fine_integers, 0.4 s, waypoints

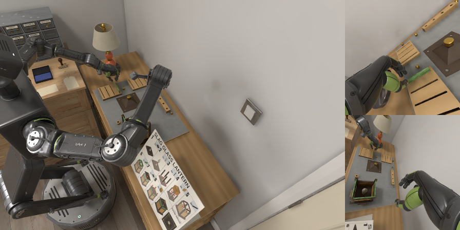R 523 -261 433, 0 1 -100, 65 76 0, 41, tips 15 19 124, 24 75 126, 6 75 125, -10 41 66, -22 39 59. L 558 277 92, 6 -1 -100, -98 18 -6, 13, tips 15 -33 124, 24 -61 125, 6 -61 125, -10 -40 66, -21 -39 59. Base. Camera 101 -791 1130, 44 43 -78, 77 -64 8
52292,-26055,43278,-10819,-29435,-109,4100,1497,1873,12431,2415,7465,12561,616,7480,12511,-979,4066,6551,-2175,3917,5920,55788,27688,9155,-19901,23767,-770,1296,1504,-3288,12408,2381,-6078,12540,605,-6091,12513,-1008,-4018,6617,-2143,-3916,5936,0,0,0

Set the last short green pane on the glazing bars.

52265,-26129,43266,-10817,-29429,-128,4135,1449,1885,12435,2420,7540,12559,614,7485,12508,-980,4069,6564,-2105,3927,5840,55551,24650,5399,-19848,23690,-753,1287,1496,-3244,12427,2385,-6112,12551,603,-6086,12516,-1041,-4031,6578,-2099,-3858,5909,-2,3,6
